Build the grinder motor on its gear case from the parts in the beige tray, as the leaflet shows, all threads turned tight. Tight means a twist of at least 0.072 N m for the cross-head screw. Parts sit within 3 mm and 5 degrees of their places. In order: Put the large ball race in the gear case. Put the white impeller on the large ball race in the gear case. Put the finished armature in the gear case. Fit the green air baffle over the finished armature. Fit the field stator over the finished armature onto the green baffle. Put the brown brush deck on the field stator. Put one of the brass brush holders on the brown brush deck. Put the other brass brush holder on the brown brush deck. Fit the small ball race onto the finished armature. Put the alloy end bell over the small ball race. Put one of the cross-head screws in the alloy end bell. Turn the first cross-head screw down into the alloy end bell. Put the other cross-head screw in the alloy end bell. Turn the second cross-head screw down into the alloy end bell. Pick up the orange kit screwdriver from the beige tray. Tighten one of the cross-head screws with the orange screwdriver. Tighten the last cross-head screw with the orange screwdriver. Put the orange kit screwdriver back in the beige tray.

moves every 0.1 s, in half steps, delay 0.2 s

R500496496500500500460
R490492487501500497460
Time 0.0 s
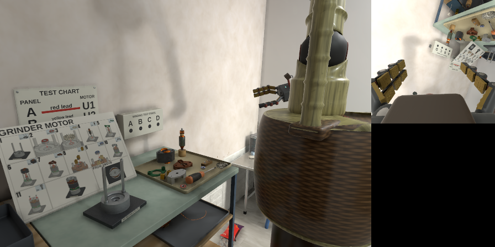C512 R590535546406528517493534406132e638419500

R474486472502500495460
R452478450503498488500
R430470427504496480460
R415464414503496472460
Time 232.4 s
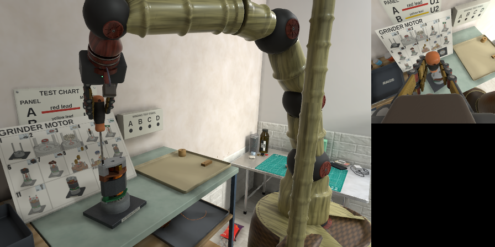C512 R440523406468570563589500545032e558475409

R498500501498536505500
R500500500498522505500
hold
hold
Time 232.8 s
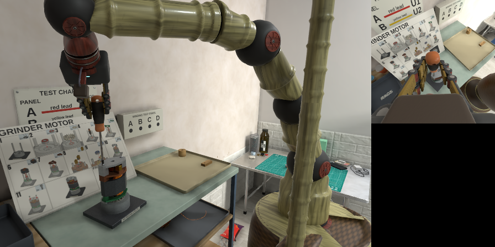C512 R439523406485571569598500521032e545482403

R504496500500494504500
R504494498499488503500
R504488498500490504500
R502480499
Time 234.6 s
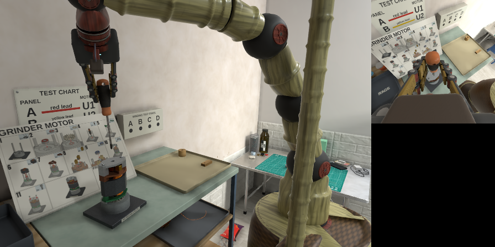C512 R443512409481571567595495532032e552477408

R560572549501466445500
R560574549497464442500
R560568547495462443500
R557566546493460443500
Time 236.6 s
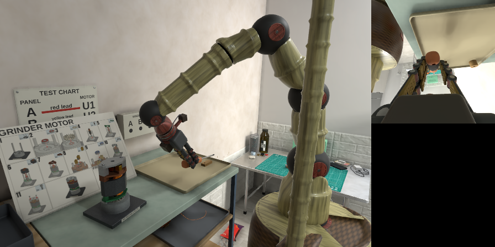C512 R504585462542575551426497567032e560474429

R505540502
R504522498
hold
hold
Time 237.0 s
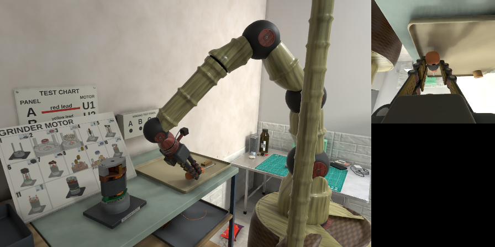C512 R506597463543575550424500565032e555477430

hold
hold
hold
hold
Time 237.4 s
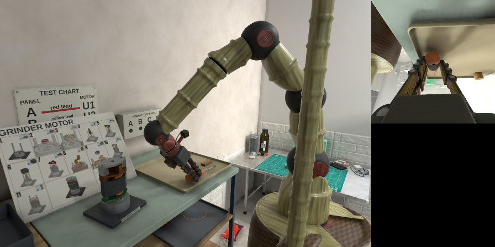C512 R506599463543575550424500565032e554478430

R503498501
R503500501
R501504502
R501504502
R501504502
R501504502503500501500
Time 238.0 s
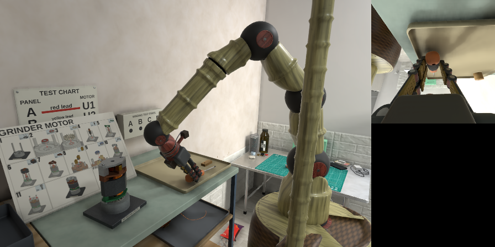C512 R506599463543575550424500565032e554478430

hold
R502500499
R502496499
hold
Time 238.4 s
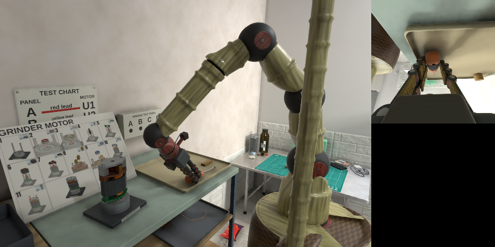C512 R505601464543574551424499565032e552479430

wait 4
R504498500500500500515
hold
hold
hold
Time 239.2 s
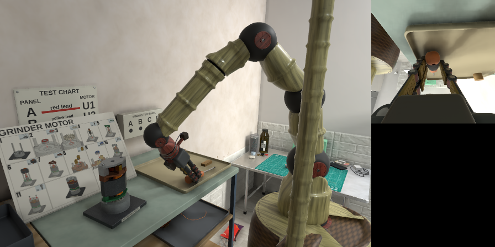C512 R505601464543575551424499565032e553479430

hold
R502498499
R498486496
R493464490
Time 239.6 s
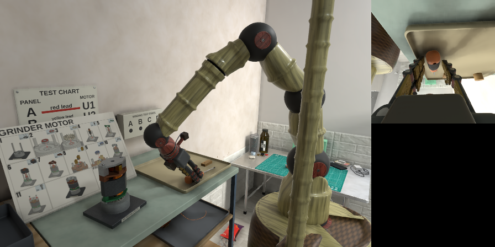C512 R506601464543574551424499565047e553479430

R492436484500500504540
R492416479502498508540
R499402478507492519540
R506394480513486538540
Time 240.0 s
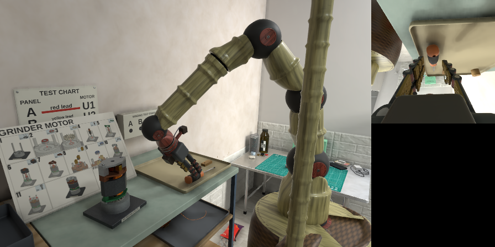C512 R504592461542575551424498565048e556477429

R514390482517482550540
R517392483516480554540
R511408486514484544540
R508430489511490528540
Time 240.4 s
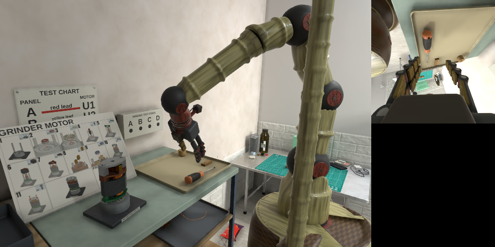C512 R505573458519578560422475557067e582468428

R503458492507496514540
R501480497503498505539
hold
hold
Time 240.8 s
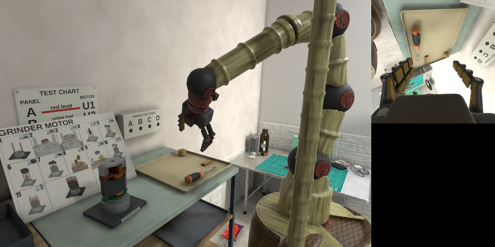C512 R506558455494574567426452547107e602465431

hold
hold
hold
hold
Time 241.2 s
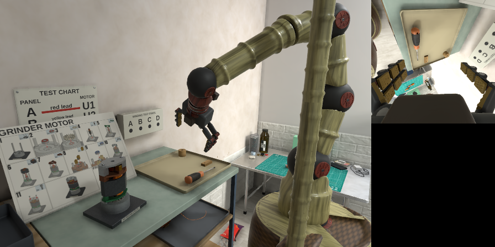C512 R506558455494574567426452547132e603465431

hold
hold
hold
hold
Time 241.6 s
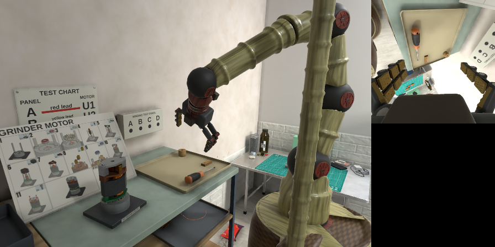C512 R506558455494574567426452547132e603465431

hold
hold
hold
hold
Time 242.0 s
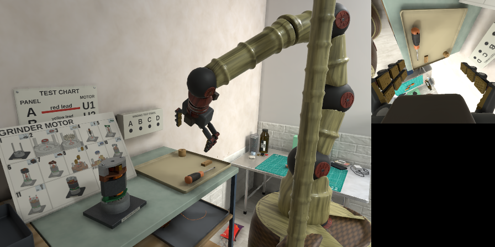C512 R506558455494574567426452547132e603465431

done
